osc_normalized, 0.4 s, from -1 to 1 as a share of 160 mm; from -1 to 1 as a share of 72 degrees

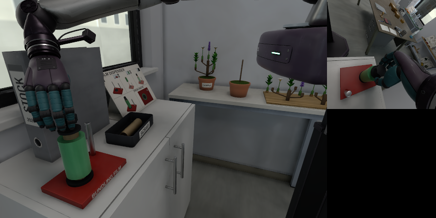R 575 150 182, 0 -1 -100, -64 76 0, 44, tips 15 17 124, 21 76 126, 4 76 125, -13 76 121, -28 77 109. Base. Camera 293 467 344, 19 -91 -36, -98 -19 -1

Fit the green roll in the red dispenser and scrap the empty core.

[0.000, 0.003, -0.002, 0.001, -0.005, -0.289, 0.57, 0.009, 0.086, -0.027, -0.003, -0.039, -0.013, 0.000, 0.002, -0.006, -0.002, -0.009, 0.001, -0.002, 0.008, 0.001, 0.000, 0.000, 0.000]
